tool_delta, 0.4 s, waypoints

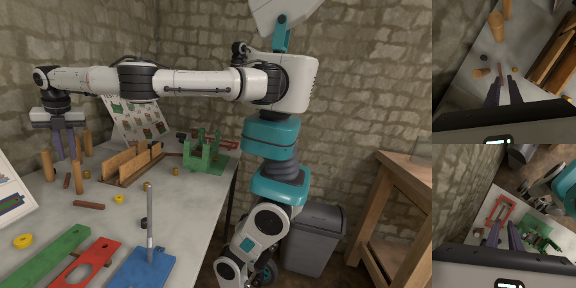R 106 160 1153, -1 100 0, 13 0 -99, 20. L -462 327 645, -8 98 18, 89 -1 45, 20. Base. Camera 430, 4 34 94, 99 -10 0

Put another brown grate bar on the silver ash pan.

R501497498500500500500 L497485553501502499508 B500500500
